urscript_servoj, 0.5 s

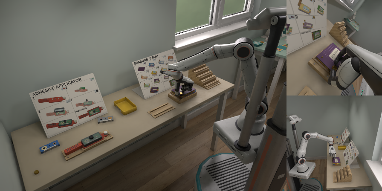R joints -50 16 105 -62 92 97, 468 282 56, -1 1 -100, 47 -88 -1, 14, tips 25 42 154, 25 91 156, 9 64 90, -14 60 80, -31 59 73. Torso joints 378. Base. Camera -716 944 924, 80 -25 -54, -32 -95 -4
servoj([-0.8649, 0.2789, 1.8329, -1.0761, 1.6014, 1.7017])
rq_move(229)
set_thumb([0.025, 0.042, 0.154])
set_index([0.025, 0.091, 0.156])
set_middle([0.009, 0.064, 0.090])
set_ring([-0.014, 0.060, 0.080])
set_little([-0.031, 0.059, 0.073])
set_torso([0.378])
set_base([0.000, 0.000, 0.0000])

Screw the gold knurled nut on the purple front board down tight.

servoj([-0.7797, -0.0273, 2.2107, -1.0189, 0.7922, 1.2458])
rq_move(243)
set_thumb([0.024, 0.047, 0.155])
set_index([0.025, 0.085, 0.157])
set_middle([0.009, 0.062, 0.105])
set_ring([-0.014, 0.057, 0.094])
set_little([-0.030, 0.055, 0.084])
set_base([0.000, 0.000, 0.0002])
